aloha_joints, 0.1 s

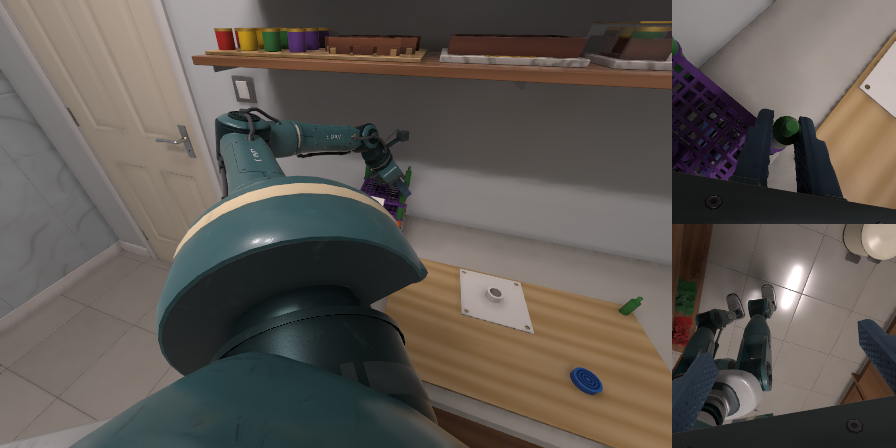R joints 10 131 22 115 -38 97 -146, 284 -304 478, 0 0 -100, 0 -100 0, 110. L joints 81 105 -94 81 -61 44 -39, 385 666 209, 64 -3 -77, -4 -100 1, 18. Torso joints 488. Base. Head 77 38. Camera 49 84 588, 18 77 -62, 97 -22 0
[1.419, 1.825, -1.646, 1.412, -1.064, 0.763, -0.681, 0.16, 0.180, 2.291, 0.387, 2.013, -0.672, 1.695, -2.557, 1.00, 0.488, 0.000, 0.000, 0.000, 1.346, 0.664]

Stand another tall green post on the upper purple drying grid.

[1.461, 1.819, -1.704, 1.406, -1.061, 0.745, -0.695, 0.00, 0.180, 2.292, 0.388, 2.011, -0.671, 1.697, -2.557, 1.00, 0.487, 0.000, 0.000, 0.000, 1.344, 0.664]
